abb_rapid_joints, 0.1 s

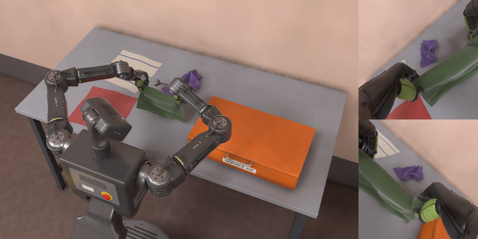R joints 98 27 -92 91 66 -71 64, 580 -54 148, -1 5 -100, 99 11 0, 0, tips 18 34 123, 21 50 125, 3 44 124, -12 47 122, -28 85 110. L joints 103 40 -99 94 72 -63 55, 585 149 145, -1 -6 -100, -99 11 0, 1, tips 20 -37 124, 22 -55 125, 4 -49 127, -13 -47 122, -28 -49 109. Torso joints 334. Base. Camera -691 -660 1562, 61 29 -74, 41 -91 -2
T_ROB_R: MoveAbsJ [98.0,26.8,-91.6,90.8,66.0,-71.0,63.6], vmax, fine, tool0;
T_ROB_R: g_MoveTo 0.0;
T_ROB_R: Set_thumb [17.6,34.3,122.6];
T_ROB_R: Set_index [20.9,49.6,125.4];
T_ROB_R: Set_middle [3.5,44.2,124.0];
T_ROB_R: Set_ring [-12.3,46.9,121.7];
T_ROB_R: Set_little [-27.8,85.5,109.8];
T_ROB_L: MoveAbsJ [102.5,40.2,-98.6,94.3,72.0,-62.5,55.5], vmax, fine, tool0;
T_ROB_L: g_MoveTo 0.7;
T_ROB_L: Set_thumb [20.1,-36.6,123.5];
T_ROB_L: Set_index [21.8,-55.2,124.9];
T_ROB_L: Set_middle [4.1,-49.4,126.8];
T_ROB_L: Set_ring [-12.7,-46.8,121.8];
T_ROB_L: Set_little [-28.0,-48.6,109.4];
Set_torso [333.6];
Set_base [0.0,0.0,0.0];

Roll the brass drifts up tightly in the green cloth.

T_ROB_R: MoveAbsJ [97.7,24.9,-91.3,85.7,66.7,-69.4,60.6], vmax, fine, tool0;
T_ROB_R: Set_thumb [19.5,64.9,107.8];
T_ROB_R: Set_index [18.2,26.7,113.8];
T_ROB_R: Set_middle [5.3,36.6,119.4];
T_ROB_R: Set_ring [-12.3,47.6,121.7];
T_ROB_R: Set_little [-27.8,85.5,109.7];
T_ROB_L: MoveAbsJ [102.4,37.9,-98.8,89.4,73.4,-61.1,52.9], vmax, fine, tool0;
T_ROB_L: g_MoveTo 0.0;
T_ROB_L: Set_thumb [20.7,-72.4,104.5];
T_ROB_L: Set_index [19.7,-36.7,116.2];
T_ROB_L: Set_middle [5.2,-35.3,118.8];
T_ROB_L: Set_ring [-12.7,-46.7,121.8];
T_ROB_L: Set_little [-27.9,-48.6,109.4];
Set_base [0.1,0.0,0.0];
